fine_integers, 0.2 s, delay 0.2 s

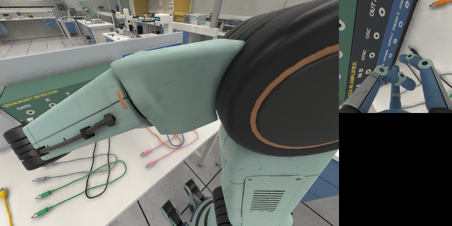R 482 218 990, 74 -21 -64, -62 18 -77, 26, tips 0 29 102, 15 9 147, -15 9 147. Base. Head -38 44. Camera 66 160 1335, 57 -44 -70, -61 -79 0
48239,21820,98967,-14796,19677,-9140,2627,0,2882,10203,1501,868,14655,-1493,865,14659,0,0,0,-6608,7693

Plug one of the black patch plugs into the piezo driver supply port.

48156,21786,95508,-14797,19687,-9142,2571,0,2880,10203,1545,908,14644,-1536,905,14648,2,6,0,-6608,7693
